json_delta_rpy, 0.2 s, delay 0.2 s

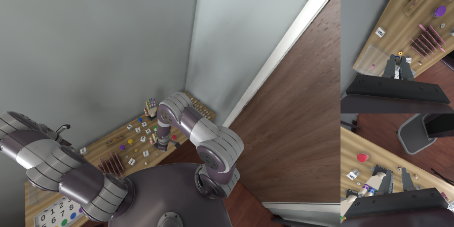R 306 -16 181, -1 0 -100, -93 36 1, 26. L 354 557 251, 0 2 -100, -52 -86 -2, 16. Base. Camera 15 -8 941, 60 -9 -79, -15 -99 0

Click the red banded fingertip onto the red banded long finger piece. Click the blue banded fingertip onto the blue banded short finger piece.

{"right": {"position": {"x": -4.5, "y": -9.5, "z": -2.2}, "rotation": {"roll": -0.3, "pitch": 0.0, "yaw": -3.1}}, "left": {"position": {"x": 6.5, "y": -42.9, "z": 20.7}, "rotation": {"roll": 0.1, "pitch": 0.3, "yaw": -17.7}, "grip": 0.00}}
